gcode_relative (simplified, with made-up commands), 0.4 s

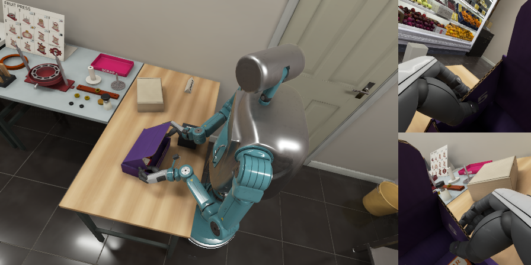R 432 -117 106, 80 40 -45, 44 -90 0, 21, tips 14 29 124, 21 66 125, 4 65 125. L 455 114 99, 83 -44 -35, -47 -88 -2, 0, tips 18 -38 123, 22 -52 126, 4 -51 124. Base. Camera 247 605 1070, -2 -63 -77, -97 -18 16

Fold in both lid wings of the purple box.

T1 G91 G1 X-31.8 Y-33.8 Z11.3 A-0.6 B0.9 C5.5 S56.6
T1 M100 (thumb) 0.0 -10.1 -0.6
T1 M100 (index) 0.1 9.3 0.2
T1 M100 (middle) -0.1 12.3 0.0
